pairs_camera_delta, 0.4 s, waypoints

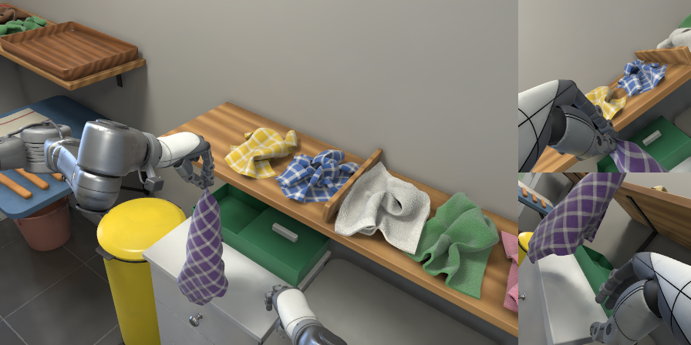R 37 317 890, -18 47 86, -21 -87 44, 26, tips 15 30 134, 26 71 135, 7 72 135, -11 43 71. L -112 16 814, 21 60 77, -65 68 -35, 0, tips 18 -45 135, 26 -56 136, 7 -52 136, -11 -46 60. Base. Camera 1637, 7 -80 -60

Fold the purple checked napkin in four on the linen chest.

R: position x=+0 y=+0 z=+0 grip=-1 thumb thumb_x=-1 thumb_y=+0 thumb_z=+0 middle middle_x=+0 middle_y=-1 middle_z=+0 ring ring_x=+0 ring_y=+0 ring_z=+0 | L: position x=+34 y=+13 z=-18 rotation rx=+1.2 ry=-0.4 rz=+1.0 grip=+1 thumb thumb_x=+3 thumb_y=-24 thumb_z=-10 index index_x=-3 index_y=+12 index_z=-5 middle middle_x=-2 middle_y=+11 middle_z=-6 ring ring_x=+0 ring_y=+0 ring_z=+0 | base forward=+0 left=+0 turn_left=+0.0
